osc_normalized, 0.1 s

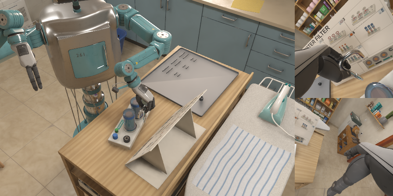R 442 -273 443, 0 0 -100, 100 0 0, 96, tips 15 -12 123, 21 106 124, 4 106 125. L 561 132 185, -1 2 -100, -78 -63 0, 1, tips 15 -38 124, 24 -54 125, 7 -53 125. Base. Camera 1342 -221 1142, -63 29 -72, 43 90 0

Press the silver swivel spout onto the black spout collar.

[0.000, 0.000, 0.000, 0.000, 0.000, 0.000, -1.00, 0.000, 0.000, 0.000, 0.000, 0.000, 0.000, 0.000, 0.000, 0.000, 0.027, -0.147, 0.002, -0.005, -0.001, 0.013, 1.00, 0.000, 0.000, 0.000, 0.000, 0.000, 0.000, 0.000, 0.000, 0.000, 0.000, 0.000, 0.000]
